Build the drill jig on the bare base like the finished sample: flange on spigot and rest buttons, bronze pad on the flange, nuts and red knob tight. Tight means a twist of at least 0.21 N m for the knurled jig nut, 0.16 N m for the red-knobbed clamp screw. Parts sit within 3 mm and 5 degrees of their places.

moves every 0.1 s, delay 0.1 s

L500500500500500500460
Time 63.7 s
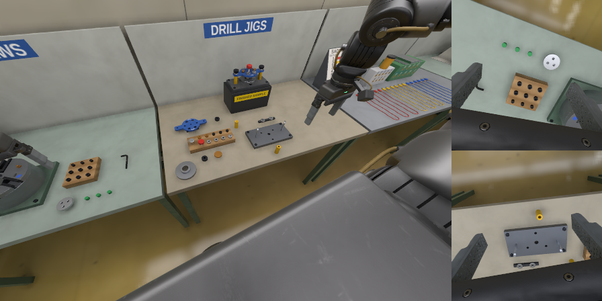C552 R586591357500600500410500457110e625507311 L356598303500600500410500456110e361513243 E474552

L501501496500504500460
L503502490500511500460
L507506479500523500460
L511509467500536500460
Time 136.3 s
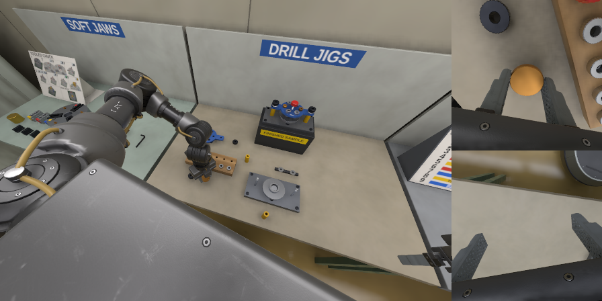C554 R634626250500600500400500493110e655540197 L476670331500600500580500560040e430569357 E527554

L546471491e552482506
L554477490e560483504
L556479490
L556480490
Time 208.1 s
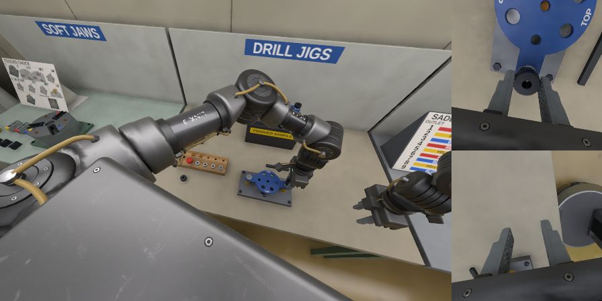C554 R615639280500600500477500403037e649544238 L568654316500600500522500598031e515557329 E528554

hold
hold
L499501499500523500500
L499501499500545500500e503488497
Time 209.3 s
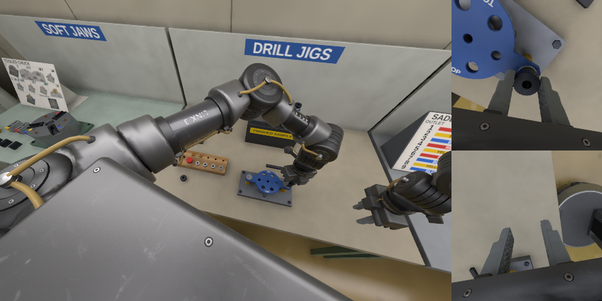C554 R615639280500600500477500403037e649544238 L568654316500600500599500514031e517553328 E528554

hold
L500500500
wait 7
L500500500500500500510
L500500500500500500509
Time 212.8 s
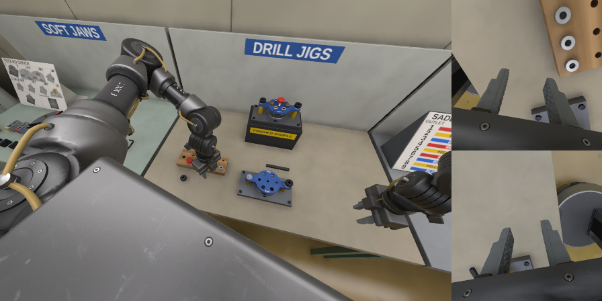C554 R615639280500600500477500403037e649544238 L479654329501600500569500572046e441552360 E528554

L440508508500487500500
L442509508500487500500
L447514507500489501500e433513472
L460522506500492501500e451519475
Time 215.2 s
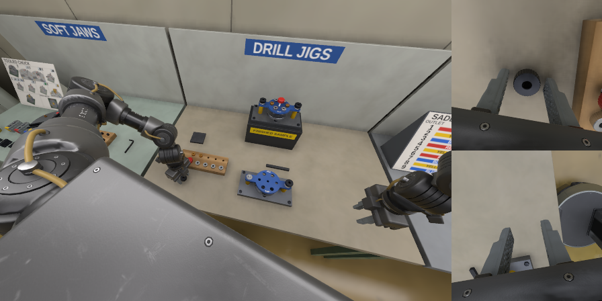C554 R615639280500600500477500403037e649544238 L447677333500600500551500586045e399570346 E528554

L500500500500500500461
hold
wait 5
R497500502500493500509 L500494500
R494500504500485500500 L502487499501499501500
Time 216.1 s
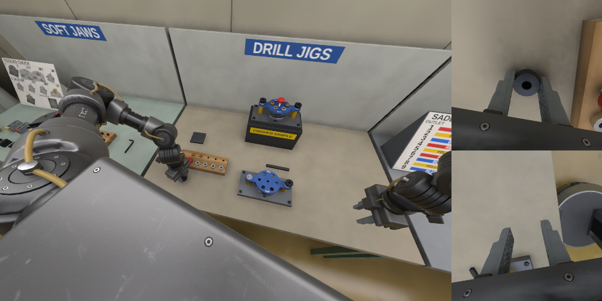C554 R615639280500600500477500403037e649544238 L447677333500600500551500586031e399570346 E528554

R489499509500472500500 L510476499501496501500
R484499512500461500500 L520470498500493500500
R481499515500453500500 L535470497500488500500e535487520
R480500515500449500500e488495525 L547476496500483500500e553490525
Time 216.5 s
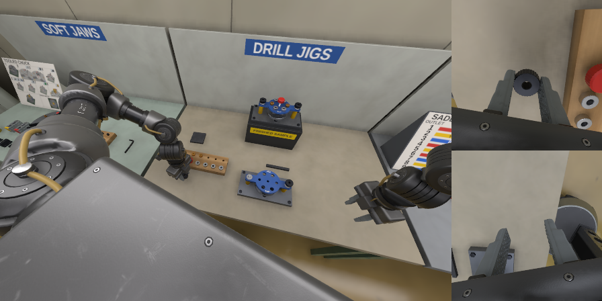C554 R610639284500600500516500401046e647544242 L451668333500600501545499589031e401567348 E528554

R480500516501448500500e487494525 L555480495500480501500e565493527
R481500515500449500500 L556481495499479500500e566492520
R480500516500449500500 L556481494499479500500e566490516
R479499515500448500500 L555481494500479500500e564489512
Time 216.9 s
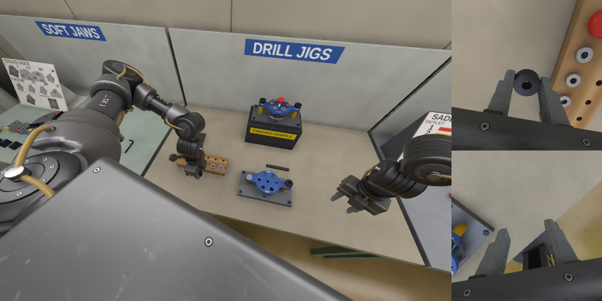C554 R602639290500600500574500433046e642542251 L471661331500600500521500598031e422563357 E528554

R479499516501448500500 L554481494500479500500e562488507
R479499515500448500500 L554482495500480500500e559487503
R480499515500449500500 L555482495500480500500e556486500
R479499515500448500500 L556482495500479500500e554487497
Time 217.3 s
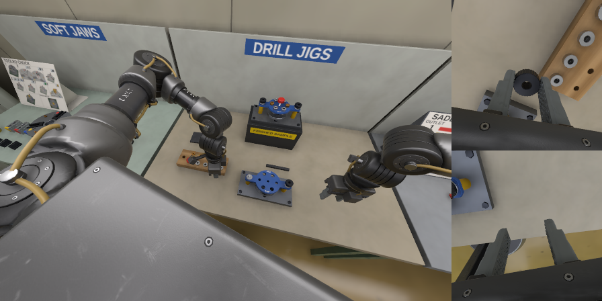C554 R594638296500600500600500495046e636541260 L492654329499600500494500600031e446559360 E528554

R480499515500449501500 L555481494500479499500e550488494
R479500515500449501500 L554481494500480499500e551482492
R480499516500449500500 L554482494500480499500e550477488
R479499516500448500500 L551487495500481500500e547481486
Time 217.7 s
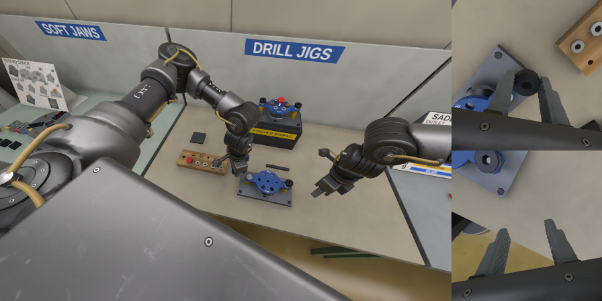C554 R587638302499600500581501558046e630539268 L513647327500600500468499595031e466553358 E528554

R480499516500448500500 L540501496500485500500e536498488
R479499516500448500500e487496513 L526516498500490500500e523513492
R480499516501449500500e479493517 L511522500
R478501515500448500500e477492517 L503520500
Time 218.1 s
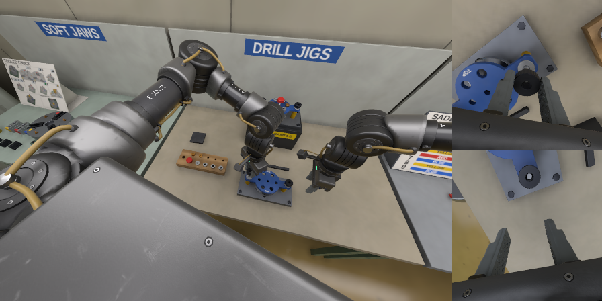C554 R579638308499600500526500596046e621536276 L527648326499600500451499587031e481550354 E528554

R479499516500449500500 L500509500500500499500
R479501515500450500500
R482508514500455500500
R486518511500463500500
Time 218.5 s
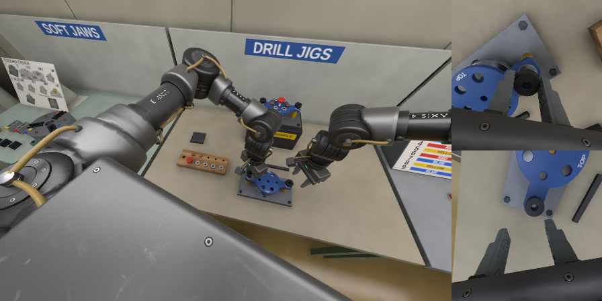C554 R572638314500600500461500592046e613534282 L527652325500600500450500587031e482555353 E528554

R492523506500478500500
R497519502500490500500
R499511500
R500504499
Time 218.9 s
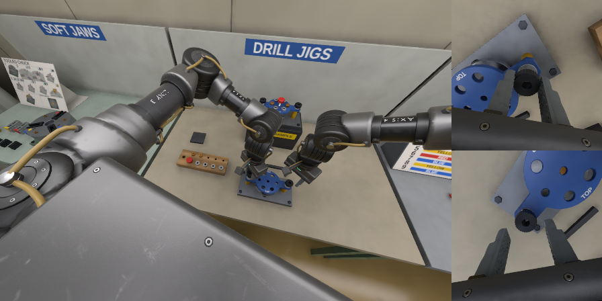C554 R569646316500600499438501578046e607538286 L527652325500600500451500587031e482555353 E528554

hold
hold
hold
R500501500
R500503500501500500500 L500501500
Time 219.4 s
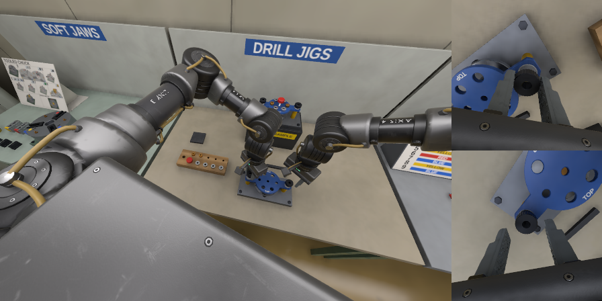C554 R569646316500600499438501578046e607539286 L527652325500600500451500587031e482555353 E528554

R501506500 L499502501
R501507499 L499502501
R501507500 L499502501
R500506500 L500502500
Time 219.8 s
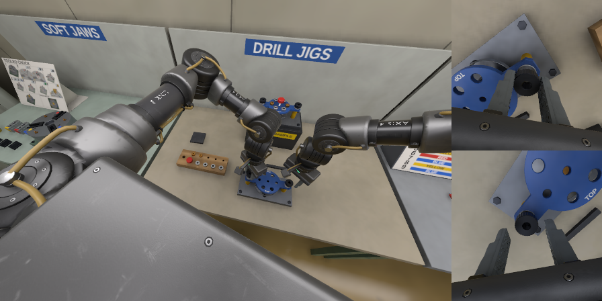C554 R569648316500600500438500578046e607541286 L527653326500600500451500587031e481555353 E528554

R500506500
R500506500 L500501499
R500506500 L500501499
R500506500 L500502500
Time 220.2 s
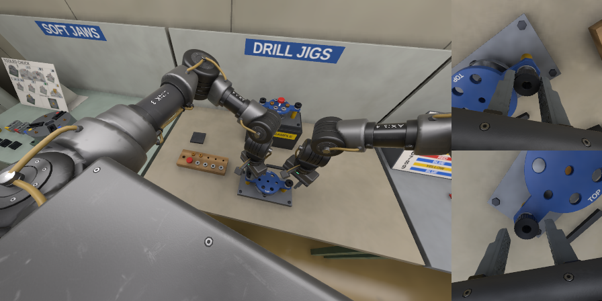C554 R569651316500600500438500578046e607543287 L527654326500600500451500587031e482556353 E528554

R500507499 L500502500
R500507499 L500502500
R500506500 L500502500
R500500500 L500500500
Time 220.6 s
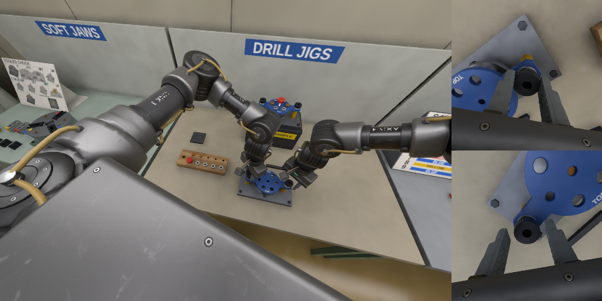C554 R569653316500600500438500578046e607545287 L527654326500600500451500587031e482556353 E528554

hold
R500497500
hold
hold
hold
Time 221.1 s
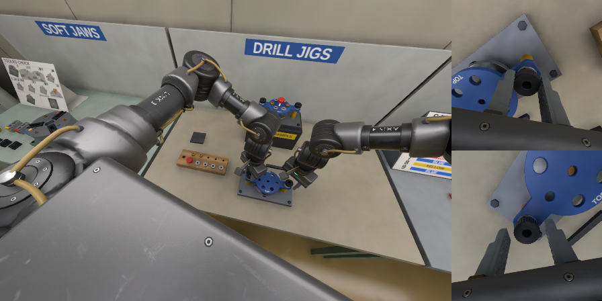C554 R569653316500600500438500578046e607545287 L527654326500600500451500587031e482556353 E528554

R500502500
R500504500
R500504500
hold
hold
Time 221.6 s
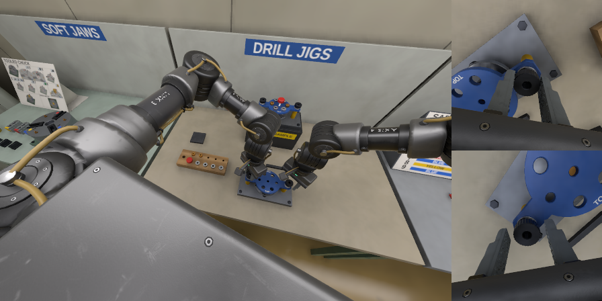C554 R569654316500600500438500578046e607545287 L527654326500600500451500587031e482556353 E528554

hold
hold
hold
R500501499
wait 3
R500500500500500500460
R500500500500500500460
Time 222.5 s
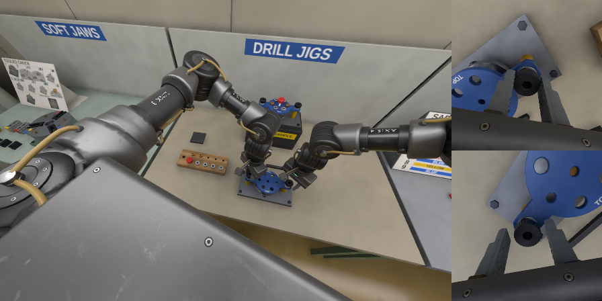C554 R569654316500600500438500578046e607546287 L527654326500600500451500587031e482556353 E528554

R500500500500500500460
R500500500500500500465
hold
hold
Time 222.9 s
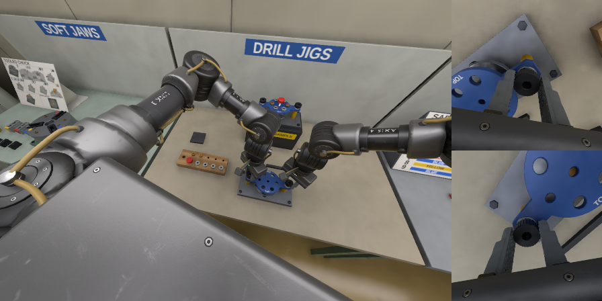C554 R569655316500600500438500578031e607546287 L527654326500600500451500587031e482556353 E528554

R501500499500504500500 L500500500500503500500
R501500499500522500500 L500500500500522500500
R501500499500543500500 L500500500500543500500
R501500499500557500500 L500500500500557500500e503489499
R501500499500561500500 L500500500500560500500
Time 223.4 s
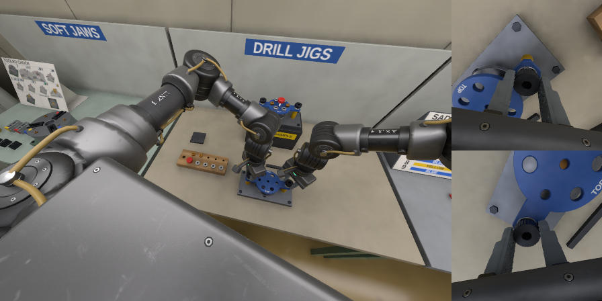C554 R569655316500600500459500591031e608548286 L527654325500600500474500596031e482556353 E528554

R501500500500562500500 L500500500500560500500
R501500500500561500500 L500500500500560500500e505488499
R501500499500562500500 L500500500500561500500
R501500499500562500500 L500500500500561500500
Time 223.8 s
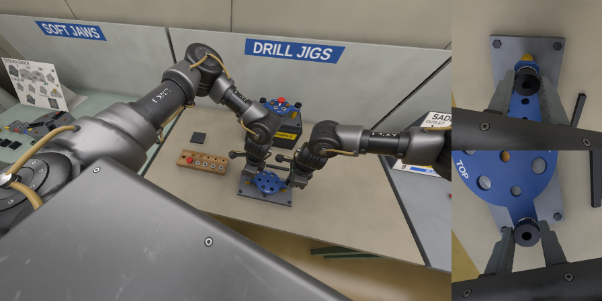C554 R569655316500600500536500593031e611553285 L527654326500600500549500587031e484552352 E528554

R501500499500561500500 L500500500500560500500e506488497
R501500499500561500500 L499500500500560499500
R501500499500560500500e502510498 L499500500500560499500
R501500499500560500500 L499500500501560500500e502497499
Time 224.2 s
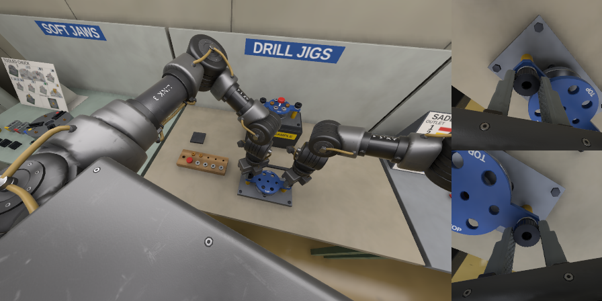C554 R569654316500600500592500538031e612558284 L527654326500600500597500526031e486547351 E528554

R501500499500561500500e500501500 L499500500501560500500
R501500499500561500500 L499500500501561500500e499499501
R501500499500561500500e499497501 L499500500500561500500e498502501
R501500499500561500500e498499502 L499500500500560500500
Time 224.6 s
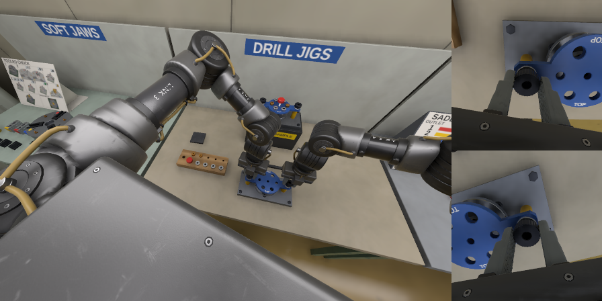C554 R569655316500600500592500461031e613560283 L527655326500600500586500449031e487546350 E528554

R501500499500561500500 L499500500500560500500e498503501
R501500499500561500500e499500501 L499500500500560500500
R501500499500560500500 L499500500500560500500e500499500
R501500499500560500500e501501499 L499500500500560500500e499500500
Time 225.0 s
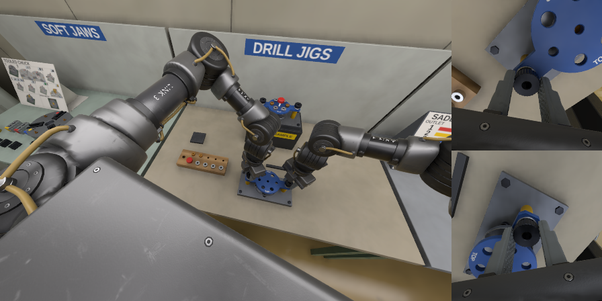C554 R569655316500600500536500407031e613561283 L527655326500600500524500403031e487546351 E528554

R501500499500561500500e500499500 L499500500500561500500e497504501
R501500499500561500500 L499500500500561500500
R501500499500561500500e501499500 L499500500500561500500e498502502
R501500499500561500500e500501500 L499500500500560500500
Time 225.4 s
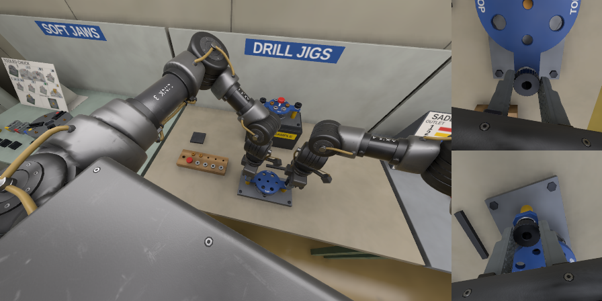C554 R569655316500600500460500408031e613560283 L527655325500600500449500414031e487546351 E528554

R501500499500561500500 L499500500500560500500
R501500499500561500500e501499500 L499500500500561500500e500500501
R501500499500560500500 L499500500500560500500
R501500499499557500510e501501499 L499500500500557499510
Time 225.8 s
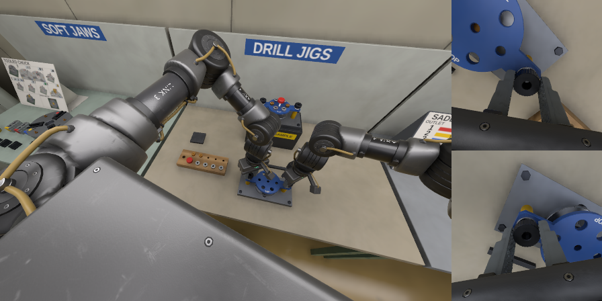C554 R569655316499600500406500465031e613562283 L527655326500600500403500476031e488545350 E528554

R501500499499539500509 L499500500500539500509
R501500499500518500500 L499500500501518500500
hold
R498499500500497500500 L500499501500496499500
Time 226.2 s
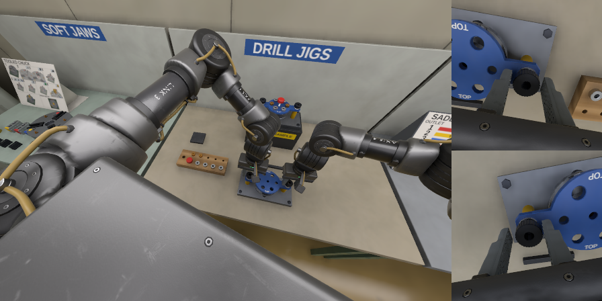C554 R569655316500600500402500518040e613562283 L527655326499600500405499530040e488544350 E528554

R498499500500479500500 L500500501500477500500
R499500500500459500500 L500500500500457500500
R500500500500446500500 L500500499500443500500
R501500500500443500500e495486505 L501500499500439500500
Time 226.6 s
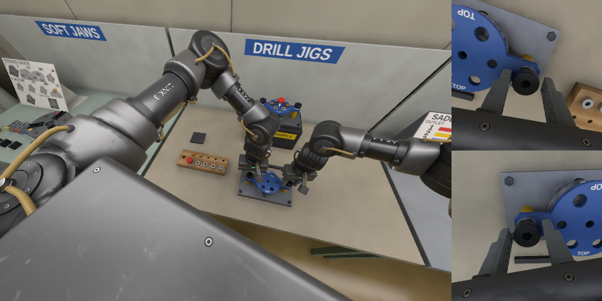C554 R569655316500600500400500494040e613561283 L527655326500600500400500504040e487546351 E528554

R500499500500443500500 L500500500500439500500
R500500500500442500500 L500500500500438500500
R500500500500442500500 L499500500500439500500
R500500500500442500500e494486505 L501500500500439500500
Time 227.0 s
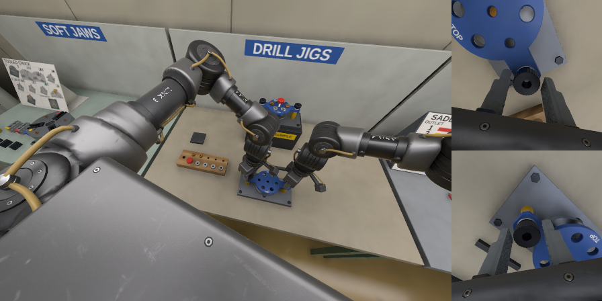C554 R569656316500600500431500428040e612557284 L527655326500600500427500431040e484551352 E528554

R500499500500442500500 L500500500500439500500
R500499500500442500500 L500500500500438500500
R500499500500443500500 L499500500500439500500e494510502
R500500500500443500500 L500500500500439500500
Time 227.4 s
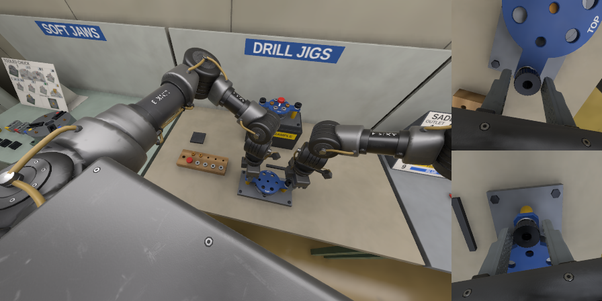C554 R569655316500600500500500400040e610551286 L527655326500600500499500400040e482555353 E528554

R500500500500443500500e490486505 L500500500500439500500
R500500499500442500500 L500500500500438500500
R500499500500442500500e495491503 L500500500500439500500e497507501
R500499500500443500500 L500500499500439500500e503497499
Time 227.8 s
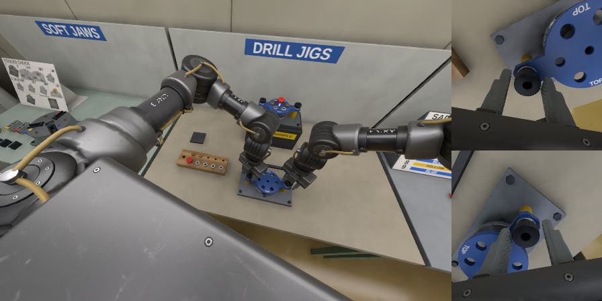C554 R569655316500600499568499427040e606546287 L527655326500600500571500430040e480559354 E528554

R500500500500443500500e498497501 L500500499500439500500
R501500500500443500500e500501500 L501499499500439500500
R500500500500443500500 L500500500499439500500e500500500
R500500500500443500500e502502499 L500500501500439500500e501497500
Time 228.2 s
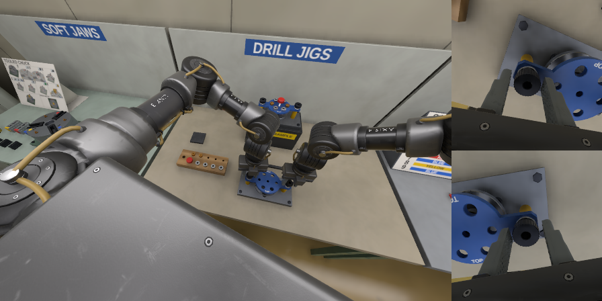C554 R569655316501600500600499494040e605545288 L527655326500600500600500503040e480560354 E528554

R500500500500442500500 L500500501500439500500
R500500499500443500500e504505498 L500500499500439500500e499504500
R500499500500442500500 L500500499499438500500e501496500
R499500500500443500500e502503499 L499500500499439501500
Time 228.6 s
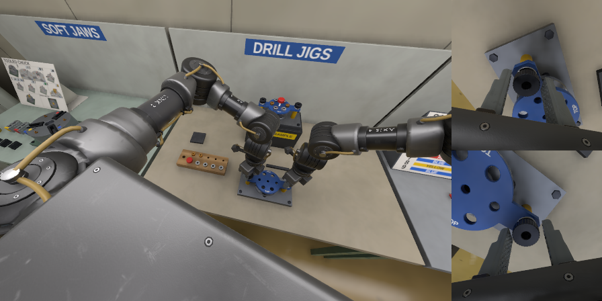C554 R569655316501600500577499564040e606545288 L527655326500600500568500574040e480561354 E528554

R500500501500442500500 L500499500499439500500e500500500
R500500500500446500500e500498500 L500500499500443500500e501498500
R500499500500463500500 L500499500500461500500
L500500499500482500500
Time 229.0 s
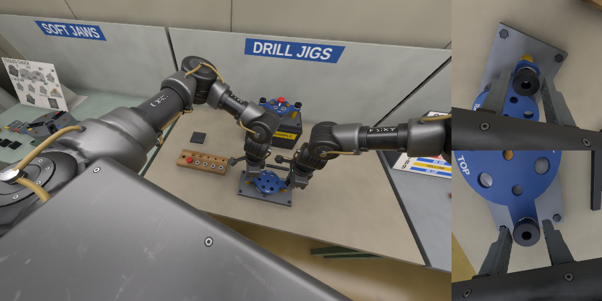C554 R569655316500600501514499599040e605544288 L527654326500600500495500600040e480559354 E528554

hold
R500500500500500500500 L500500500
hold
hold
R500500500500500500460 L500500500500500500460
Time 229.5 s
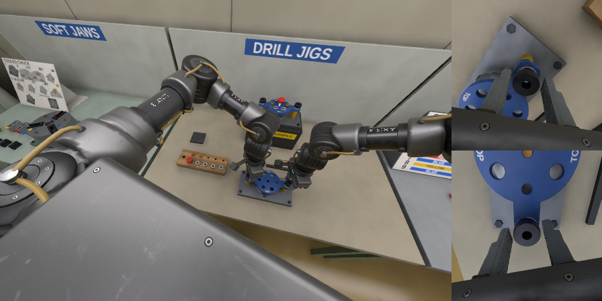C554 R569655316500600501499499600040e605544288 L527655326500600500480500598040e480559354 E528554

hold
hold
hold
hold
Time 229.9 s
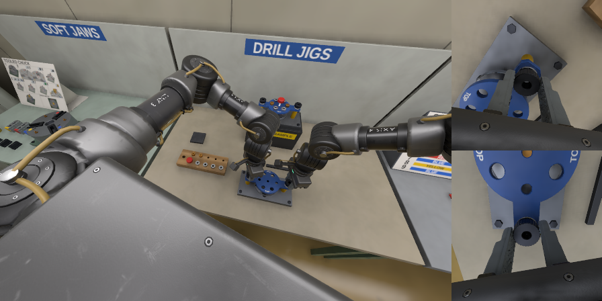C554 R569655316500600501499499600031e605544288 L527655326500600500480500598031e480559354 E528554

hold
R500500499500511500500 L500500500500512500500
R500500499500531500500 L500500500500533500500e504492499
R500500499500548500500 L500500500500551500500
R500500500500556501500 L500500500501560500500
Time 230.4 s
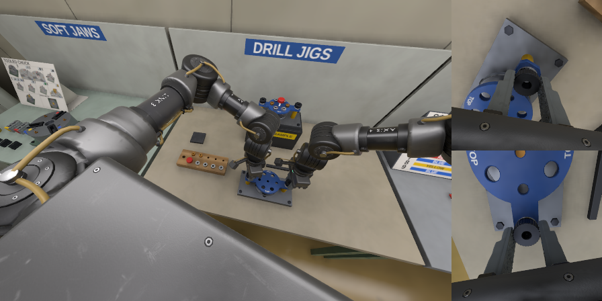C554 R569655316500600501514499599031e606545287 L527655326500600500496500600031e481558353 E528554

R500500500500558500500 L500500500501562500500
R500500500500558500500 L500500500501561500500e506489498
R500500500500557500500e505511498 L500500500501561500500
R500500500500557500500 L500500500501561500500
